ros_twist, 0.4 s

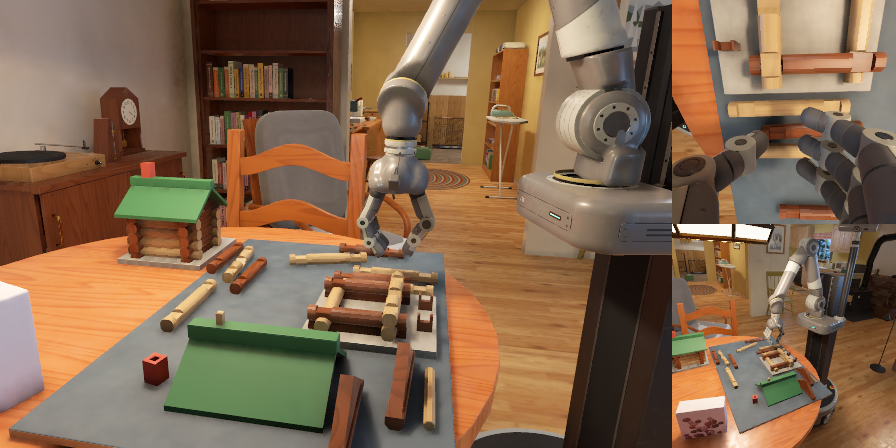R 398 -69 115, 1 0 -100, 95 -31 1, 30, tips 0 -28 176, 30 25 178, 0 25 178, -30 25 178. Base. Camera 566 832 404, -6 -96 -27, -100 5 2

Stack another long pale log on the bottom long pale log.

twist: {linear: {x: -0.007, y: -0.050, z: -0.009}, angular: {x: 0.00, y: 0.02, z: -1.46}}
gripper: {position: 0.030}
thumb: {thumb_x: 0.000, thumb_y: 0.000, thumb_z: 0.000}
index: {index_x: 0.000, index_y: 0.000, index_z: 0.000}
middle: {middle_x: 0.000, middle_y: 0.000, middle_z: 0.000}
ring: {ring_x: 0.000, ring_y: 0.000, ring_z: 0.000}
cmd_vel: {linear: {x: 0.000, y: 0.000}, angular: {z: 0.000}}
